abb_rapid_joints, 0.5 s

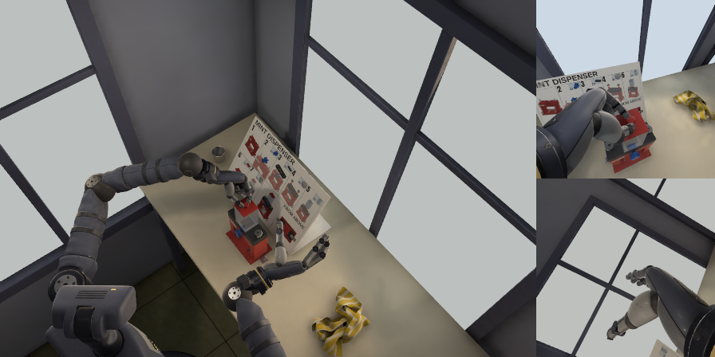R joints 139 51 -106 126 -152 85 7, 541 -203 554, 89 39 23, 40 -92 0, 96, tips 15 -12 123, 21 106 124, 4 106 125, -13 107 122, -28 104 102. L joints 93 41 -73 88 94 -59 45, 615 81 277, -13 -56 -82, -97 24 -1, 3, tips 17 -34 124, 16 -59 125, 7 -45 63, -10 -43 56, -22 -42 50. Torso joints 667. Base. Camera 68 -523 1686, 40 36 -84, 67 -74 0
T_ROB_R: MoveAbsJ [139.3,51.3,-105.7,126.4,-152.3,85.2,7.1], vmax, fine, tool0;
T_ROB_R: g_MoveTo 96.0;
T_ROB_R: Set_thumb [15.0,-12.0,123.1];
T_ROB_R: Set_index [21.1,105.7,124.2];
T_ROB_R: Set_middle [4.0,106.3,125.3];
T_ROB_R: Set_ring [-12.5,106.7,121.6];
T_ROB_R: Set_little [-28.1,104.4,102.2];
T_ROB_L: MoveAbsJ [92.6,41.2,-72.9,88.1,94.3,-59.5,45.3], vmax, fine, tool0;
T_ROB_L: g_MoveTo 2.8;
T_ROB_L: Set_thumb [16.9,-34.2,123.6];
T_ROB_L: Set_index [15.9,-58.8,124.8];
T_ROB_L: Set_middle [6.7,-45.1,62.8];
T_ROB_L: Set_ring [-9.9,-42.9,55.6];
T_ROB_L: Set_little [-21.8,-41.7,50.4];
Set_torso [666.9];
Set_base [0.0,0.0,0.0];

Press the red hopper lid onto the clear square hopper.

T_ROB_R: MoveAbsJ [139.0,51.1,-105.9,125.7,-152.4,84.7,7.0], vmax, fine, tool0;
T_ROB_L: MoveAbsJ [90.9,40.9,-73.9,88.0,93.5,-58.8,45.0], vmax, fine, tool0;
T_ROB_L: g_MoveTo 0.0;
T_ROB_L: Set_thumb [18.4,-59.7,113.5];
T_ROB_L: Set_index [20.9,-32.9,112.9];
T_ROB_L: Set_middle [6.6,-45.1,62.7];
T_ROB_L: Set_ring [-10.3,-42.4,56.2];
T_ROB_L: Set_little [-21.3,-41.3,50.8];
Set_torso [665.8];
